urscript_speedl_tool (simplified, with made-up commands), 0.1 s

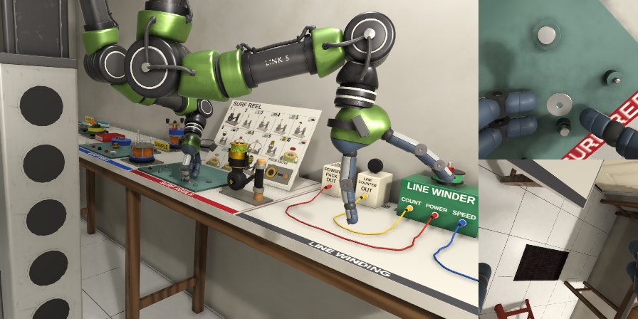R 250 153 539, 52 82 -24, 81 -56 -14, 126, tips 0 -75 146, 12 74 147, -12 74 147. L -142 330 1177, 0 100 -3, -15 -3 -99, 35, tips 0 27 130, 12 -26 131, -12 -25 130. Base. Camera 338, 1 21 98, 100 -7 0

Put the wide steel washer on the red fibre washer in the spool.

right: speedl(in_tool([0.000, 0.000, 0.000, 0.00, 0.00, 0.00]), a=5)
right: rq_move(0)
right: set_thumb([0.000, 0.000, 0.000])
right: set_index([0.000, 0.000, 0.000])
right: set_middle([0.000, 0.000, 0.000])
left: speedl(in_tool([0.002, -0.003, 0.023, 0.00, 0.00, 0.00]), a=5)
left: rq_move(185)
left: set_thumb([0.000, 0.000, 0.000])
left: set_index([0.000, 0.000, 0.000])
left: set_middle([0.000, 0.000, 0.000])
set_base([0.000, 0.000, 0.00])
